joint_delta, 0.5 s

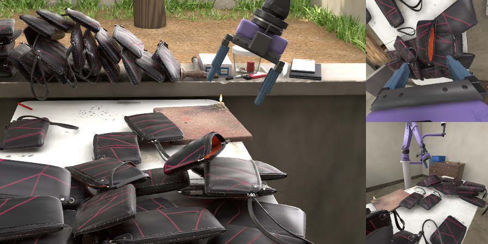R joints -17 -35 20 130 7 5 -79, 358 337 230, 26 34 -90, -77 -49 -41, 94. Camera -240 1284 551, 57 -75 -34, -79 -62 3

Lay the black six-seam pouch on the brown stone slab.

R567441634443535360577500
